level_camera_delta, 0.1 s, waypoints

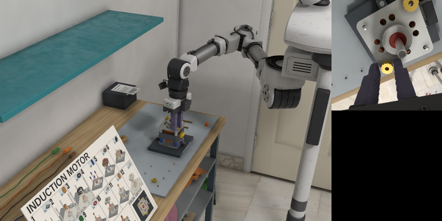R 57 794 1424, 0 100 -1, 60 1 80, 21. Base. Camera 1733, 1 46 89, 100 -2 0

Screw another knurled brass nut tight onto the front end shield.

R500501501501439500500 B500500500
